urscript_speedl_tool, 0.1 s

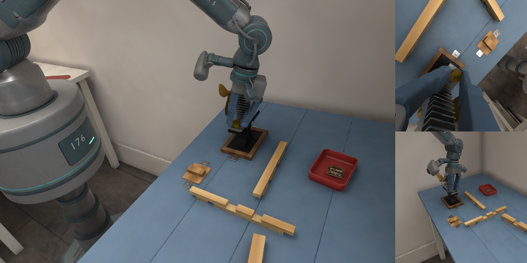R 51 421 629, -24 97 4, -96 -24 14, 22. Base. Camera 1340, -7 58 81, 99 12 0

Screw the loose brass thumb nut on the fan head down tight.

speedl(in_tool([-0.001, 0.005, 0.000, -0.02, -0.06, 0.21]), a=5)
rq_move(229)
set_base([0.000, 0.000, 0.00])
